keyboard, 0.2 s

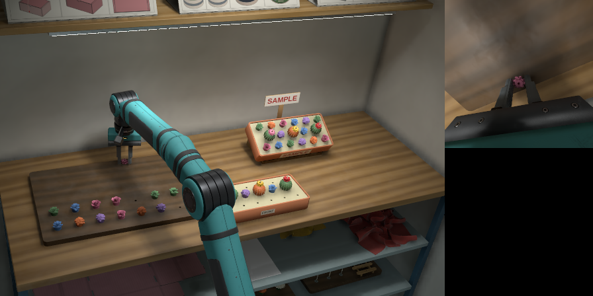R -233 1157 1678, 0 100 0, -99 0 -14, 25. Base. Camera 1190, 5 54 84, 100 -10 0

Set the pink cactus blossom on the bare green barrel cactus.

> d12 r19 s6 x2
